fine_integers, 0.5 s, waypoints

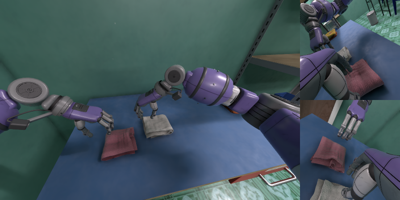R 523 -109 872, 1 0 -100, 33 94 0, 33, tips 15 23 124, 21 71 126, 4 71 126, -13 71 122. L 488 88 877, -1 -10 -99, 11 99 -11, 54, tips 15 -12 124, 22 -81 125, 4 -81 125, -13 -82 122. Base. Head -17 36. Camera 202 -25 1201, 78 -24 -58, -30 -96 0
52328,-10856,87237,5308,30906,33,3333,1453,2264,12441,2106,7099,12557,367,7095,12567,-1292,7134,12174,48794,8815,87678,-1683,-31249,1656,5367,1452,-1244,12412,2151,-8084,12529,411,-8137,12532,-1266,-8186,12169,0,0,0,-3011,6210

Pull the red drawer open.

52303,-10912,87249,5303,30903,35,3344,1468,2290,12444,2101,7044,12554,371,7072,12563,-1288,7098,12169,48786,8778,87694,-1684,-31254,1647,5386,1457,-1222,12412,2145,-8060,12530,414,-8072,12534,-1263,-8207,12170,-3502,-3000,-1345,-3006,6210
